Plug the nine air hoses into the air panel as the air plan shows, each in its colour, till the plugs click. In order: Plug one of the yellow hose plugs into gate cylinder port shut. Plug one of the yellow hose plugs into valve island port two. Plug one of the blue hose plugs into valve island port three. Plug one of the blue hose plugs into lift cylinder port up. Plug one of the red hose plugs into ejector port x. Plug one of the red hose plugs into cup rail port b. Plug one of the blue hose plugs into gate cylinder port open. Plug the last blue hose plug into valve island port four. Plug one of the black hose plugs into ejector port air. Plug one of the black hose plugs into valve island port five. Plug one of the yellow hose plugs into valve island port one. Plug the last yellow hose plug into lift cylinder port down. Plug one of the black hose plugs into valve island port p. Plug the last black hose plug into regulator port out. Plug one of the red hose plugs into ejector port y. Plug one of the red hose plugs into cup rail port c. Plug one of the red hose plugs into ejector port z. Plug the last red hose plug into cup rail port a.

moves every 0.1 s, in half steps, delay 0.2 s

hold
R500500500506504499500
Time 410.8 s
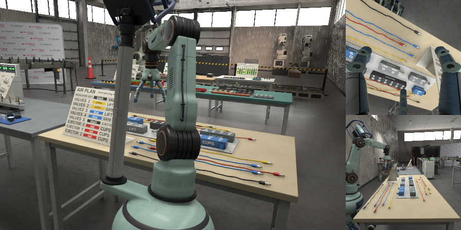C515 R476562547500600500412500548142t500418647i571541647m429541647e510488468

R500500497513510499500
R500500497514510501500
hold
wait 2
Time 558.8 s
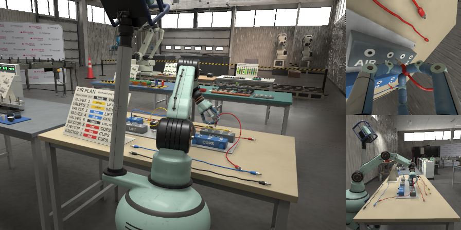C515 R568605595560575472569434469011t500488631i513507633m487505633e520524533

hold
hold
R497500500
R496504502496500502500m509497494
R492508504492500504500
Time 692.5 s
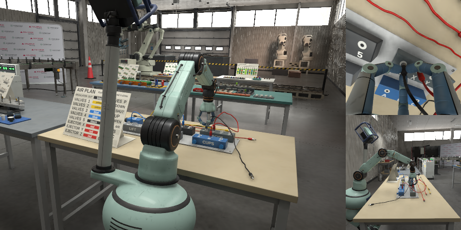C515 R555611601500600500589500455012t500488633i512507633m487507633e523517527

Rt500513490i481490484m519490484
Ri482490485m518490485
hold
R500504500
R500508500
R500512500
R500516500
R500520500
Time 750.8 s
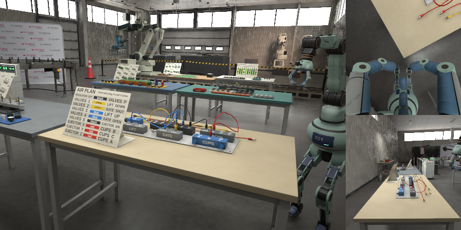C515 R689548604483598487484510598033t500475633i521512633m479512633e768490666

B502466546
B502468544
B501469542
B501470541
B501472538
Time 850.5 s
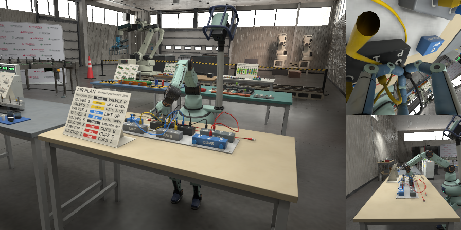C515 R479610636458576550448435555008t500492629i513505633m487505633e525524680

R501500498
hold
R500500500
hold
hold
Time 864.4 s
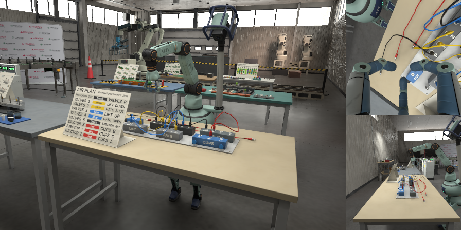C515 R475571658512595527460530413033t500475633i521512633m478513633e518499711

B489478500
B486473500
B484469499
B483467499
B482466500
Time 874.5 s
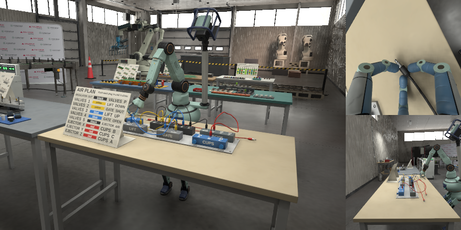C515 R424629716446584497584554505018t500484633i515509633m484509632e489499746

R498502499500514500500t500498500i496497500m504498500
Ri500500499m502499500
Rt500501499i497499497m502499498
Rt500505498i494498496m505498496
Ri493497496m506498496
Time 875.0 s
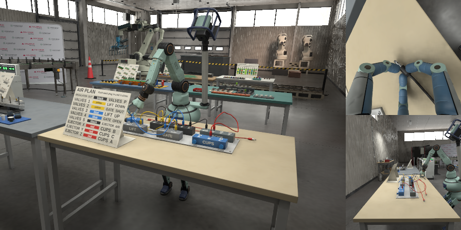C515 R424629716446584502584554496015t500483632i514506633m487507633e488500744

Rt500505498i492497496m506497496
Rt500503499
Rt500504498i492496495m507497495
Rm508497495
Ri491496494
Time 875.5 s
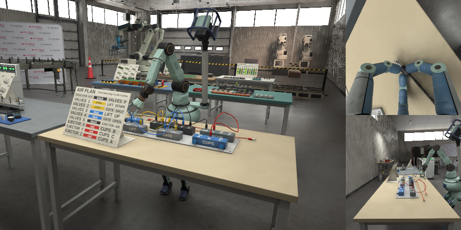C515 R424629716446584502584554496013t500486632i513507633m487507632e488500744

R500500500
R507490500
R516478499t500502499i493498496m506498497
R528458498
R538440498t500501500
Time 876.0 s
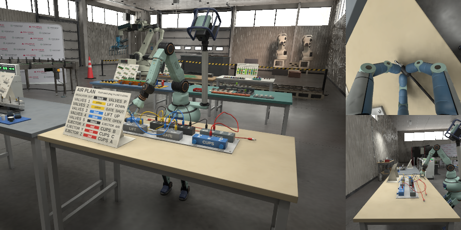C515 R425626716446584502584554496012t500487631i513506633m487507632e490499746

R548422498i493498495m507499496
R558412498t500501500i492498494
R562404496i491498494m508498495
R564402497m509498495
R561402497501506496500i490498494
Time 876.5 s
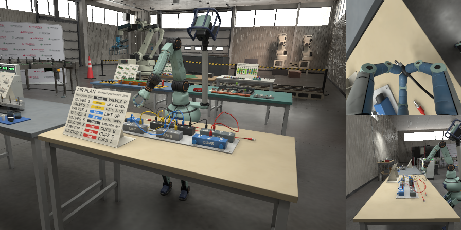C515 R439604715446584502584554496012t500488631i513506632m487506633e507488762

R562400496500516490500m509498494
R561402495497532483500
R555408493496548475500m509499495
R548414488492554470500i490499494
R542420483490556470500
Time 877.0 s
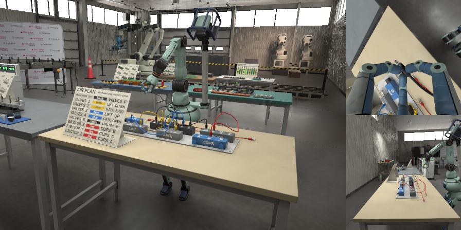C515 R456578714457590511586544476012t500488631i513506632m487506632e517484778

R531426471487558473500
R519436457484556474500
R503450445482556477500
R489464437481556479500t500500501
R478476435477556481500
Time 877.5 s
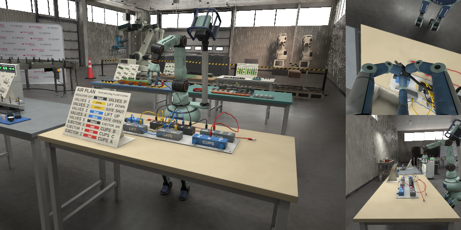C515 R464560705487598512569518430011t500488631i513506633m487507633e514485773

R471488434475556484500
R470496436474556488500m509499494
R468498435471556492500
R467500437470556493500t500499500
R467502437468556497500t500499501
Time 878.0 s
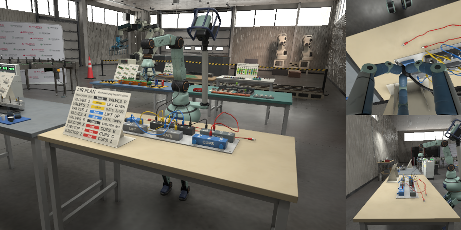C515 R458556687502600491524491403012t500488631i513506633m487507632e507488763

R467502437470554500500
R470504436470554503500
R469512433470556508500
R469522433470556510500
R471540437472556514500
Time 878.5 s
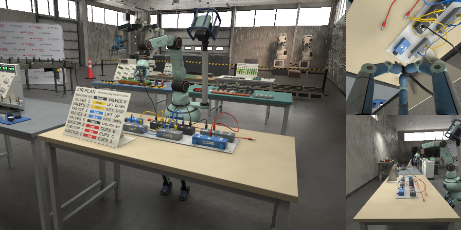C515 R448557668490593466474464410012t500487632i513506632m487508632e505489760

R475556442475556517500
R483566455477552518500
R491574471480544518500
R497578480483538517500
R499594487487530515500
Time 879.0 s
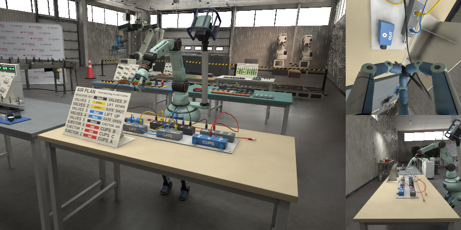C515 R441573654459582460442442442012t500487632i513506632m487507632e504492753

R503610492490520510500
R502606497495510506500
R503588500
R502566501m509499495
R502544501t500499501i493500496m507499497
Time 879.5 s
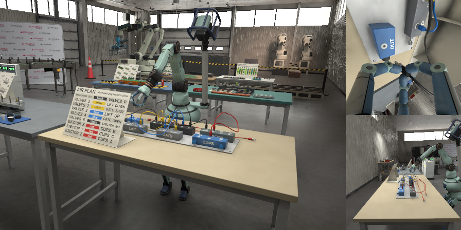C515 R441599653446575463439434456012t500487632i513506632m487508632e501499740

R500522500
Rt500499500i492500495m507499496
Rm508498495
hold
Ri494500497m506499496
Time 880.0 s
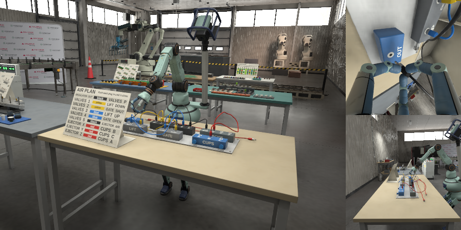C515 R441605653446575462439434456013t500486632i513506632m487508633e500501737

Ri495500497m505499497
hold
hold
Rm506499497
hold
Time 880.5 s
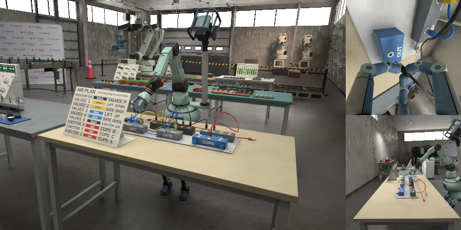C515 R441605653446575462439434456013t500486632i513506632m487508632e500501737

R502502501
R502506501497500500500
R502508501
R500510500497500500500
R501510498494500501500i494500497
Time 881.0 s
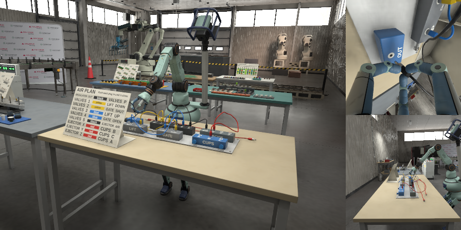C515 R441606653446575461439434457013t500486632i513506632m487508632e500501737

R502510501t500501500i493500497m507498496
R502508501497500500500i494500497m506498496
R500508500496500502500i493499497m507498496
R502510501496500502500t500501499
R502510501497500500500
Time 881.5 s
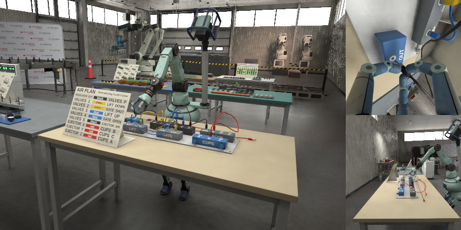C515 R442608653445573459440431459013t500486632i513506632m487508632e499502736

R501508498497500500500
R500508500
R500506500m508498495
R500504500i493500496
R500504500
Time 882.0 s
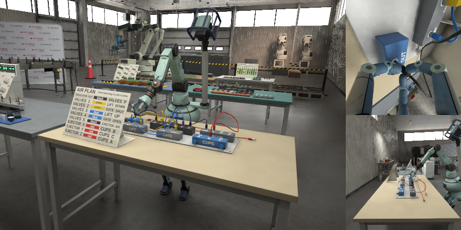C515 R442610653445572457440430461012t500487631i513506632m486507632e499502735

R500504500t500500501
R500504500m508499496
R500508500t500502499i495498497m505497497
R500500500i494497496
Rm505496496
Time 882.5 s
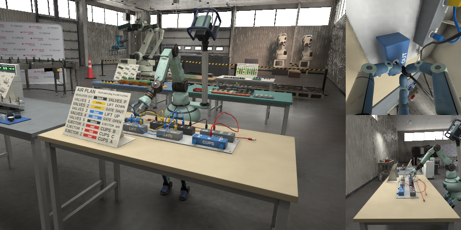C515 R442611653445572457440430461013t500487631i513507633m487508633e498503734

Rm506497496
hold
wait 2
Ri492497495m508497495
R502500501m509497495
R504500501
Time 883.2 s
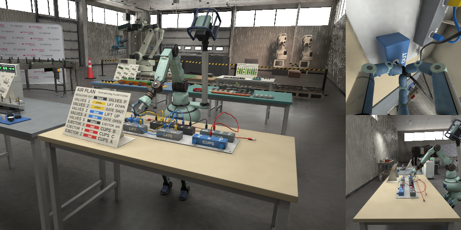C515 R442611653445572457440430461011t500488631i513506632m486507632e499503735

R506502502
Ri491498495
R502506501t500502499i491497495m508497495
R502508501t500503498i490497494m509496494
R500508500t500503498i489496493m510495493
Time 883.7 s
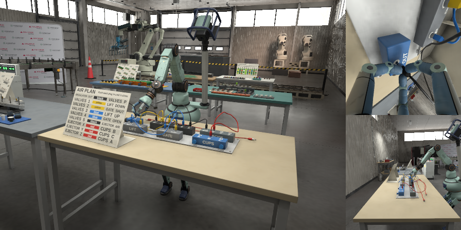C515 R443611653445572457440430461011t500489630i513505632m487506632e499503735

R500508500i489496492m511495492
R500510500
R500510500i488496492
R498510499
R498510499t500500501
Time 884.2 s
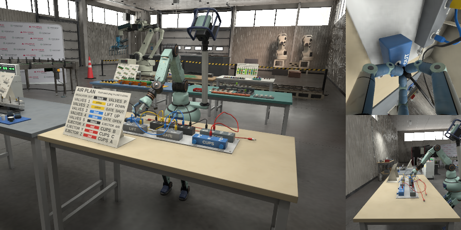C515 R443612653445572457440430461009t500491628i513505632m487506632e499503734

Rm512495492
Rt500499502
hold
Rm512496492
R500500500
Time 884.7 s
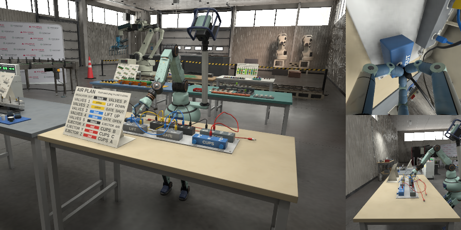C515 R443613653445572457440430461009t500491628i513505632m487506632e499503734

hold
Ri487497492
hold
Ri492498495m508498495
R498502499t500500501i499500499m501500499
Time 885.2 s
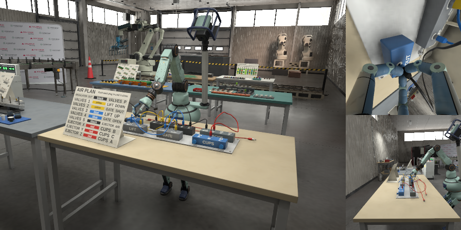C515 R443613653445572457440430461009t500491628i513505632m487506632e499503734

Rt500498500i502501500m499501500
Rt500496500i504502500m497502500
Rt500493501i505503500m495503500
Rt500493502i504504500m495504500
Rt500494503m498502500
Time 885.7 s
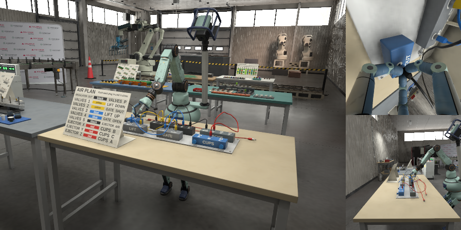C515 R443614653445572457440430461014t500488628i515506632m485507632e498503734

Rt500496503
Rt500497502
Rt500497502
R499500502502500497500
R499500502508500489500t500497502
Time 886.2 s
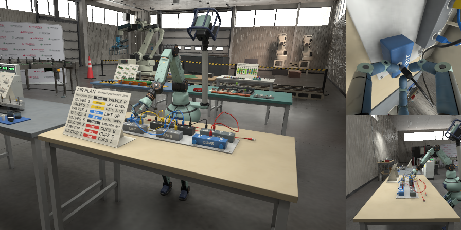C515 R443613653445572457440430461024t500481632i518509632m482510632e498503734

R498498499515500483500t500497501i499501500
R498496496517500480500t500499500
R498496496516500477500m500501501
R498496499519500474500t500501500
R498498499521500471500t500501500
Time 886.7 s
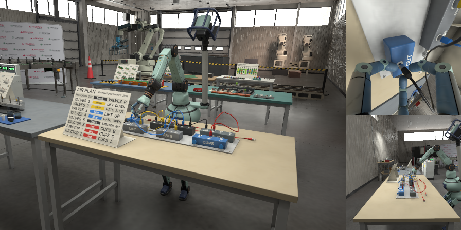C515 R443613653456584467430445454026t500478633i518510632m482510632e497504734

R500498497523500468500
R500494497527500466500
R499494494529498460500
R496494495531498458500
R497496498523500468500
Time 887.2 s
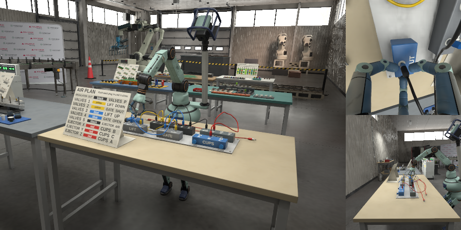C515 R443612653485598489419481445025t500479633i518511632m482511633e490511728

R498498499512500484500
hold
hold
hold
Rt500505500i496498501m505497500
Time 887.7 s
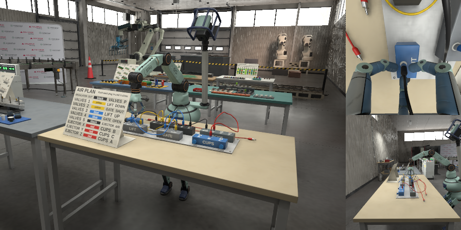C515 R443611653500600500418500443025t500479633i518511632m482511633e484519723

hold
Ri496497500
Rt500504500i495497500m505497500
Rt500504500i495497500m500500499
Rt500504500i496497500
Rt500505500i500500499
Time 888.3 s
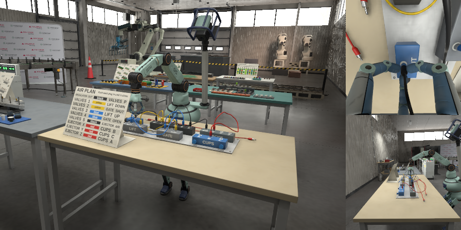C515 R443611653500600500418500443014t500485633i513507633m487508633e484519723

Rt500500499i498499499m502499499
Rt500505496i492495494m510494494
Rt500509492i485491488m516490488
Rt500509493i486492489m515492489
Ri486494490m514493490
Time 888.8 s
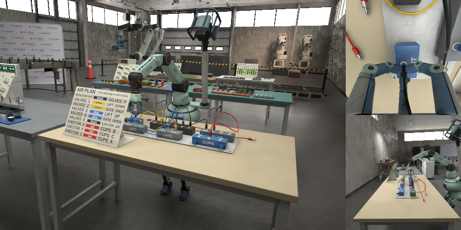C515 R443611653500600500418500443009t500489632i510505632m487507632e484519723

Rt500508494
hold
R502502501
R502506501
R500510500
R500516500t500509493i484493488m516492488
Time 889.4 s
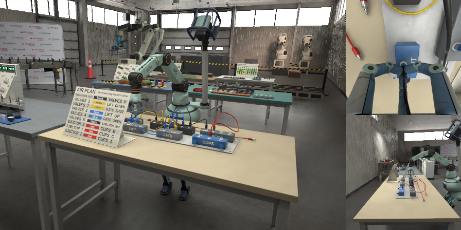C515 R443611653500600499418500443009t500489632i510505632m487507632e485519723

R500518500t500511493i483492487m518491487
R500520503t500512492i481491485m519490485
R500524503
R502526501
R500524500t500512491i482490484
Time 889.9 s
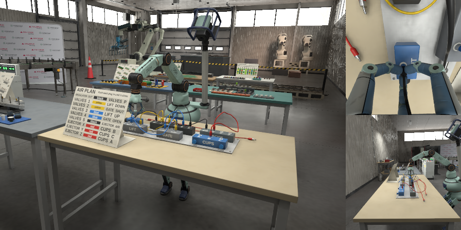C515 R443612653500600499418499443009t500489631i510505632m487507632e484519723

hold
hold
Rt500506496i490494493m510494494
R500516500t500500501i499500500m501500500
R500514500t500498500i501501500m499501500
R500510500t500496501i503502501m497502501
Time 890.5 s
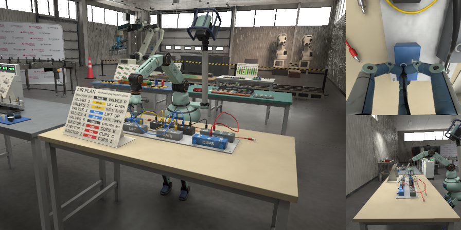C515 R443614653500600499418499443009t500489631i510505631m487507631e484519723

R500502500t500488502i510507501m491505501
R502494501t500487501i512508501m490506501
R502478501t500491501i508505501m494504501
R500458503t500497500i503502500m499501500
R500436503
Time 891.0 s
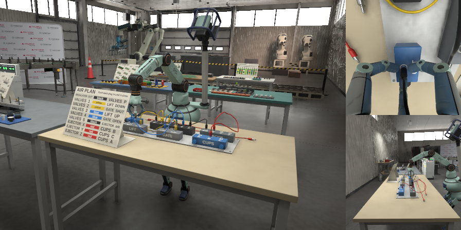C515 R443614653500600500418500443032t500476632i520512632m478512632e484519723

R500418503
R505396506501504498500
R513384512504510495500
R530384527508522489500
R549398541510532483500
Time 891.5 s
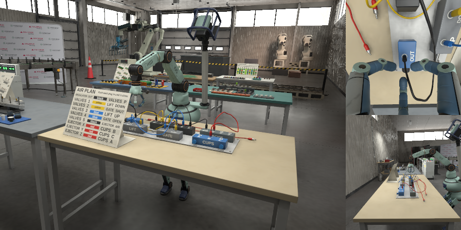C515 R444592654501600500416501445033t500475633i521512632m478512632e487512729

R571426559511540478500
R586456572510542475500
R589480575509538477500
R586494569505534479500
R574500561505526484500
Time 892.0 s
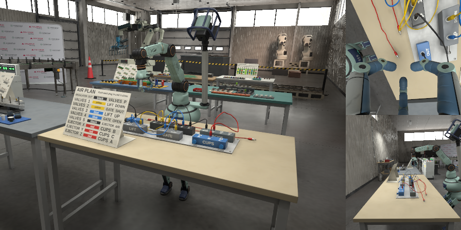C515 R462571669519598504405519475033t500475633i521513632m479512632e496499742

R558502549504518488500
R531502525
R511502508501502496500
hold
hold
